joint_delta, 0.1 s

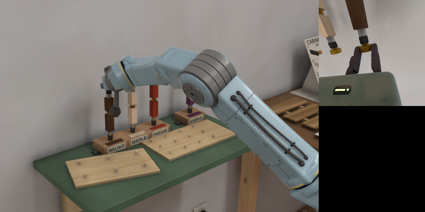R joints -33 46 -40 74 7 10 19, 816 89 1100, 87 -18 -47, 20 98 -1, 24. Torso joints 494. Base. Camera -316 831 1598, 70 -60 -39, -64 -77 1

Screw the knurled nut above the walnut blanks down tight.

R441562376454466597614492 T499 B500500500
